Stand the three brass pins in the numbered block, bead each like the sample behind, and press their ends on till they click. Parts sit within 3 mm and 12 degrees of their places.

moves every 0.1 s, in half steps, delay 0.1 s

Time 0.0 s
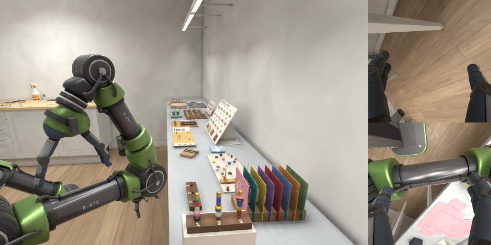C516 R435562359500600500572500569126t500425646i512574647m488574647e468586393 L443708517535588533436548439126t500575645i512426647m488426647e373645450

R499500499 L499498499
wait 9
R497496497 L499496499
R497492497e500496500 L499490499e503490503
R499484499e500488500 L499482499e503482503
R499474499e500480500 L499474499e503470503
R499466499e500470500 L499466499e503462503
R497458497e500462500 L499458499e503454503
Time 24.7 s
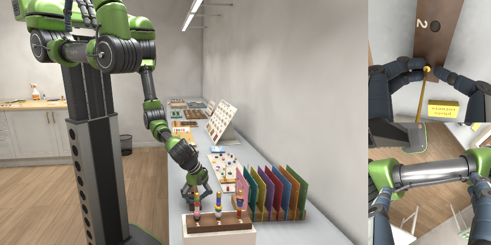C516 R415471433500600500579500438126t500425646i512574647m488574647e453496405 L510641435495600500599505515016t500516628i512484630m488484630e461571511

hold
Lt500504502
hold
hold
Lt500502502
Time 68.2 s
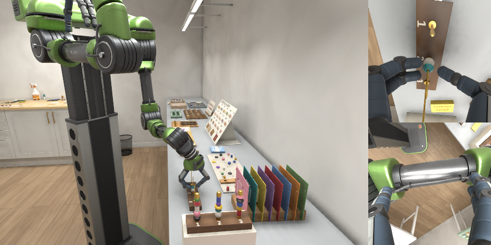C516 R415471433500600500579500438126t500425646i512574647m488574647e453496405 L509632450498600494600502507023t500521630i512481631m488480631e454578530

L498396526501502499500
L503420565501504499500
L509460603503506497500
L519494631504506496500
L531510639503502494500
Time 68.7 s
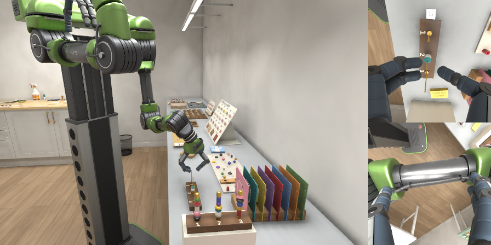C516 R415472433500600500579500438126t500425646i512574647m488574647e453496405 L510617461499600495600501504023t500521630i512481631m488480631e450579539

L543516637503498494500
L550520632503496494500
L560522627503494494500
L567524623504492493500
L570528620504490493500
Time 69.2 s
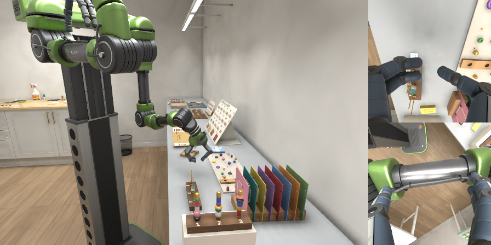C516 R416471433500600500579500438126t500425646i512574647m488574647e453496405 L520621489502600497600498506023t500521630i512481631m488480631e440579552

L574530618504490493500
L572534617504490496500
L574536618504492496500
L569540617504492493500
L564542612504494493500
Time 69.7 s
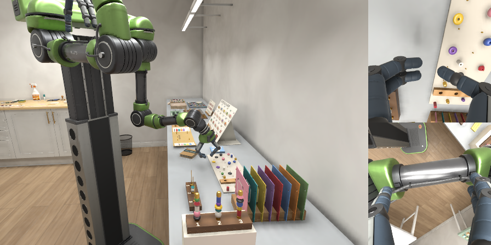C516 R415471433500600500579500438126t500425646i512574647m488574647e453496405 L533627512505600499599495512023t500521630i512481631m488480631e437579552

L550544588
L531544561503496497500
L517532532
hold
hold
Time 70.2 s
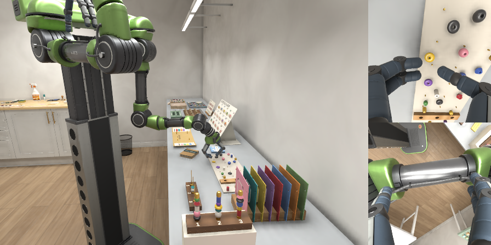C516 R416471433500600500579500438126t500425646i512574647m488574647e453496405 L543636530508600501599492515023t500521630i512481631m488480631e438579549

hold
L497498500
hold
hold
L499512501
L497524500
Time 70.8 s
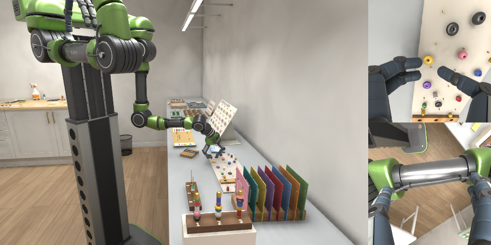C516 R416471433500600500579500438126t500425646i512574647m488574647e453496405 L543636530508600501598492515023t500521630i512481631m488480631e438579549

L497534500
L497534500
L500526500
L499518501
hold
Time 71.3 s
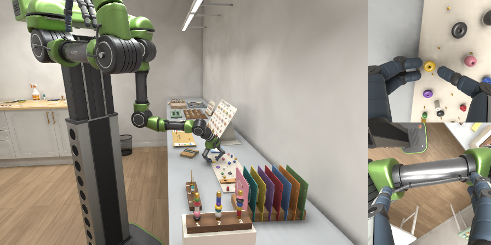C516 R416471433500600500579500438126t500425646i512574647m488574647e453496405 L543643530508600501598492515023t500521630i512481631m488480631e438579549

hold
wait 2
Lt500495500i500506499m500505500
hold
Lt500495500m500505500
Lt500495500i500505500m500505500
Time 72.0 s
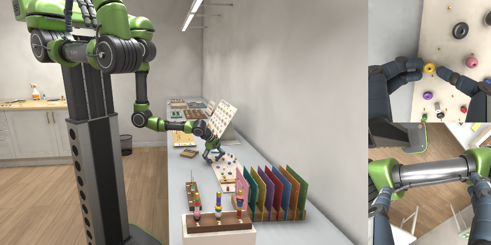C516 R416471433500600500579500438126t500425646i512574647m488574647e453496405 L543644530508600501598492515015t500517630i512485630m488484631e438579549

Lt500495500i500505500m500505500
Lt500495500i500505500m500505500
Lt500495500i500505500m500505500
Lt500498499i500501499m500501499
Lt500498498m500502498
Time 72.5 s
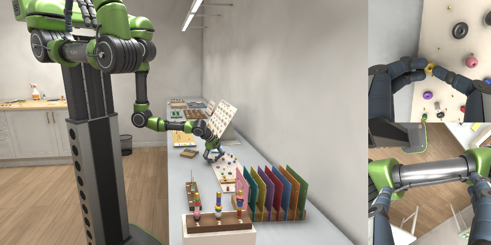C516 R415471433500600500579500438126t500425646i512574647m488574647e453496405 L543643530508600501598491515007t500512631i512489632m488488632e438579549

Li500501498
hold
hold
hold
L497480500
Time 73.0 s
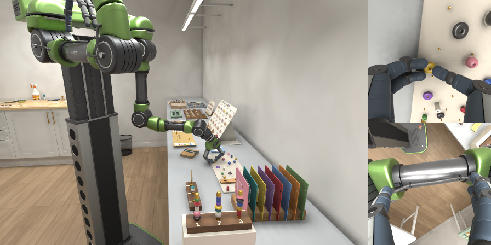C516 R416471433500600500579500438126t500425646i512574647m488574647e453496405 L543644530508600501598492515008t500513630i512489631m488488631e438579549

L497460494
L484444470501502499500
L472440439
L457438410500504500500
L451438396499506499500
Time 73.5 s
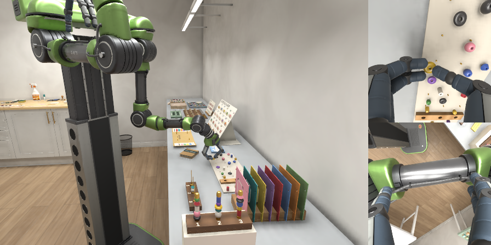C516 R416471433500600500579500438126t500425646i512574647m488574647e453496405 L540634522509600502599491514007t500512630i512489630m488488631e437579550

L448438391497506500500
L446440389499506501500
L448440388499506501500
L446444387500506500500
L446448387499506501500
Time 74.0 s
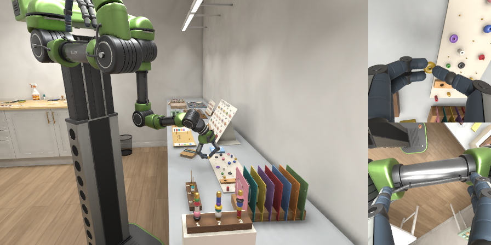C516 R416471433500600500579500438126t500425646i512574647m488574647e453496405 L530622500509600501599491510007t500512630i512489630m488488631e440579551

L446450384499506501500
L445456382
L443464381499504501500
L443476378499504501500
L443486378
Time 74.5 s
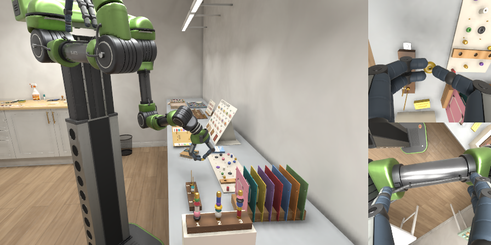C516 R416471433500600500579500438126t500425646i512574647m488574647e453496405 L518613472509600501599491506007t500512630i512489630m488488631e449579541

L443502378
L445514385
L456522409500500500500
L467526435
L481520467
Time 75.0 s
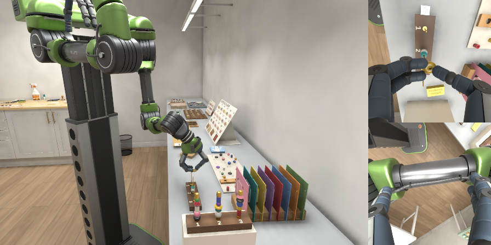C516 R415472433500600500579500438126t500425646i512574647m488574647e453496405 L509615451509600501599491506007t500512630i512489630m488488631e453578529

L491510486
hold
hold
L500498503
hold
hold
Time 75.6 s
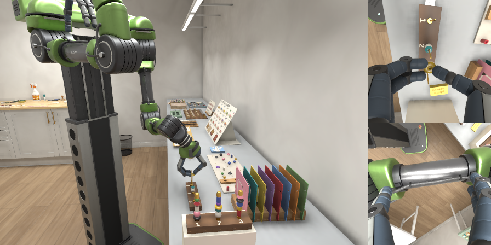C516 R415471433500600500579500438126t500425646i512574647m488574647e453496405 L508617448509600501599491506007t500512630i512489630m488488631e454577526

L502502510506498497500
L502504515511498497500
L502508515
L502510510
L500514506501500499500
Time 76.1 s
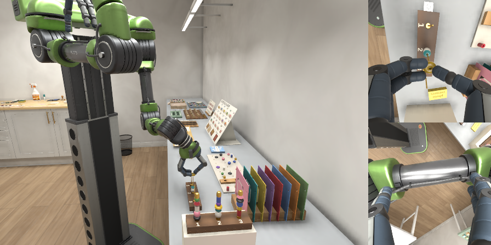C516 R415471433500600500579500438126t500425646i512574647m488574647e453496405 L508618450510599506599489506007t500512630i512489630m488488631e454577526

L500514503
L499516501
L499518501
L499532501
L499544501
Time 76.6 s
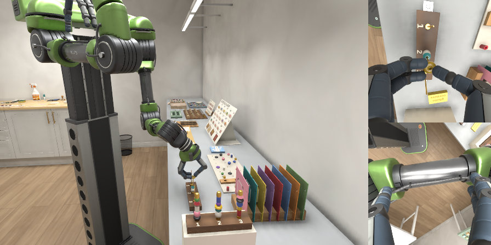C516 R415471433500600500579500438126t500425646i512574647m488574647e453496405 L508622450511599506599489506007t500512630i512489630m488488631e454577526

L499546501
L499540504
L500528503
L500518503m500501500
L499510501t500499500i500501500
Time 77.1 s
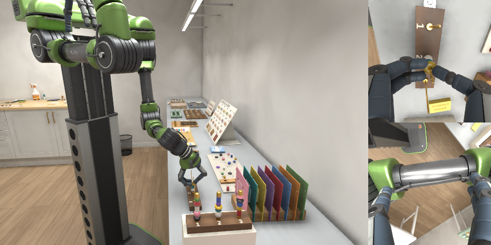C516 R415471433500600500579500438126t500425646i512574647m488574647e453496405 L508630450511599506599489506007t500512630i512489630m488488631e453577526

Lt500501500i500499500m500499500
Lt500503500i500498500m500498500
Lt500504500i500496500m500496500
Lt500509500i500491500m500491500
Lt500508500i500491500
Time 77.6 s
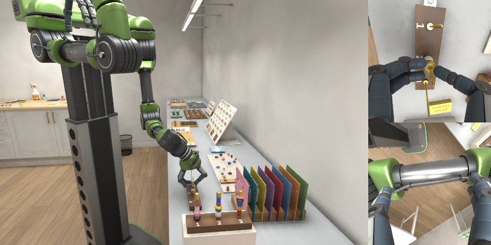C516 R415471433500600500579500438126t500425646i512574647m488574647e453496405 L508631450511599506599489506015t500517630i512485631m488484631e453577526

hold
Lt500503500
hold
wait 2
L499474501
L500448503t500495500i500504500m500505500
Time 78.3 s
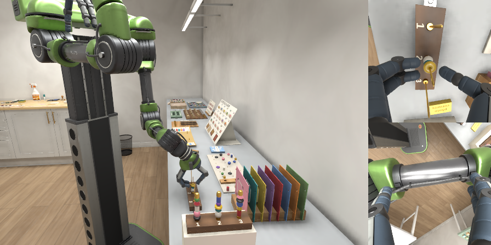C516 R415471433500600500579500438126t500425646i512574647m488574647e453496405 L508631450511599506599489506028t500523630i512478631m488478631e453577526

L510416504i500505500
L527402509500498500500t500497498i500502499m500502499
L560412517500494503500t500489493i500509496m500509496
L592436524499492504500t500496498i500503499m500503499
L616470530497490506500t500491496i500507498m500508497
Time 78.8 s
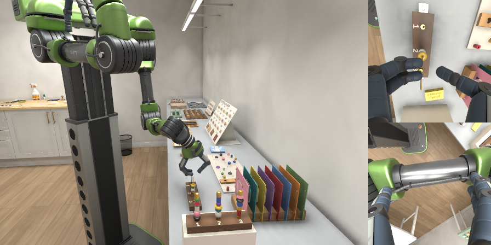C516 R415471433500600500579500438126t500425646i512574647m488574647e453496405 L514614451510599505599490508013t500515626i512485629m488485629e457576524

L626494533496492504500t500505504i500498502m500497502
L628516535496492504500
L623530534496494504500t500506504
L619544532496494504500i500498501
L618552531496496504500
